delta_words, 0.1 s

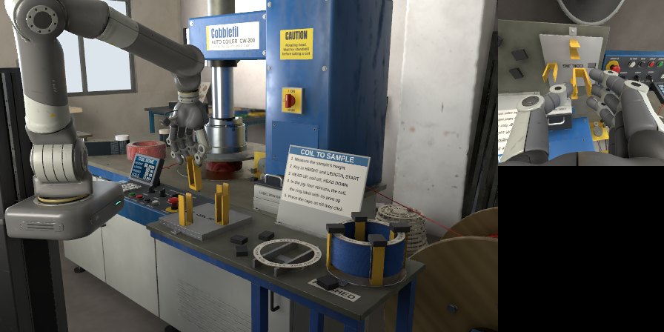R -169 277 1301, 0 98 21, -72 -15 68, 29, tips 0 -26 176, 30 23 178, 0 26 179, -30 23 178. Base. Camera 496, 0 23 97, 100 1 0

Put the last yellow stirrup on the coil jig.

R left 22 down 6 away 41 tipaway 4 ccw 1 close 15t500503499i500500500m500493498r500500500 B500500500
